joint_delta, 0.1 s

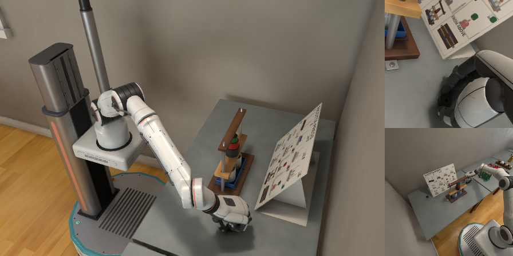R joints 33 48 66 21 71 -111, 723 -268 23, 0 0 -100, 77 64 0, 23, tips 21 46 176, 34 91 178, 8 88 177, -14 59 81, -31 58 74. Torso joints 417. Base. Camera 914 -966 1055, -32 71 -62, 92 38 -4

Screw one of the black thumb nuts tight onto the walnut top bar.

R500489493488516508485t502515496i499490497m500493498r500502498l500501498 B500500500
